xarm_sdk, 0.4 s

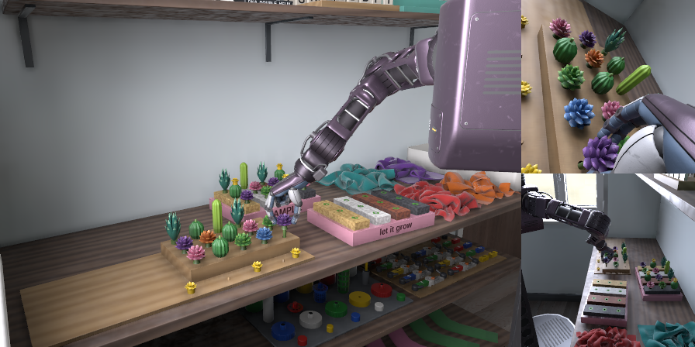R 406 -251 863, 0 0 -100, 100 5 0, 32, tips 13 16 104, 20 60 106, 5 61 105, -8 34 50, -18 33 45. Base. Camera 198 674 1227, 26 -93 -26, -96 -27 -2
arm.set_servo_cartesian([405.9, -250.5, 863.2, -179.8, -0.2, 92.7])
arm.set_gripper_position(333)
arm.move_thumb(12.7, 16.0, 104.2)
arm.move_index(20.1, 59.9, 105.5)
arm.move_middle(5.1, 60.5, 105.1)
arm.move_ring(-8.1, 33.6, 49.6)
arm.move_little(-17.8, 33.3, 44.6)
base.move(0.0, 0.0, 0.0)

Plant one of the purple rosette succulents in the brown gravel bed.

arm.set_servo_cartesian([366.8, -294.8, 911.0, -179.8, -0.3, 91.9])
arm.set_gripper_position(177)
arm.move_thumb(13.7, 29.5, 102.5)
arm.move_index(19.1, 54.0, 104.6)
arm.move_middle(5.1, 53.4, 103.5)
arm.move_ring(-8.1, 34.6, 47.6)
arm.move_little(-17.7, 34.1, 43.3)
base.move(0.1, 0.0, 0.0)
